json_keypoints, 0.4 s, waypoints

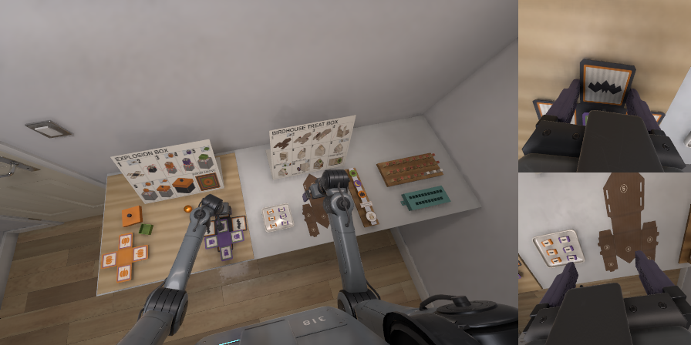R 358 -293 202, 0 0 -100, 0 -100 0, 94. L 405 143 23, 0 0 -100, -11 -99 0, 76. Base. Camera 215 -11 989, 35 -7 -93, -20 -98 0
{"right": {"points": [358.3, -293.1, 321.6, 358.2, -236.1, 201.6, 358.2, -350.1, 201.6]}, "left": {"points": [404.9, 143.7, 142.9, 400.1, 95.7, 23.0, 410.3, 190.8, 22.7]}, "base": [0.0, 0.0, 0.000]}

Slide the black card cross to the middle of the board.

{"right": {"points": [358.6, -293.2, 321.7, 358.6, -236.2, 201.7, 358.6, -350.2, 201.7]}, "left": {"points": [406.2, 158.1, 142.7, 404.3, 111.6, 23.0, 408.2, 202.8, 22.4]}, "base": [0.0, -0.2, -0.001]}
